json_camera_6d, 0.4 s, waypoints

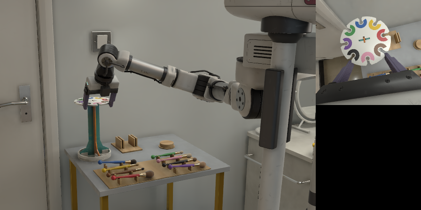R -224 -2 1524, -24 74 63, 89 -9 45, 90. Camera 1377, 1 -97 -23
{"arm": {"position": [-0.224, -0.002, 1.524], "rotation": [-0.389, -0.665, 0.637, 0.889, -0.090, 0.449], "gripper": 0.090}}

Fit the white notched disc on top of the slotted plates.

{"arm": {"position": [-0.224, 0.004, 1.526], "rotation": [-0.381, -0.669, 0.638, 0.893, -0.088, 0.441], "gripper": 0.080}}
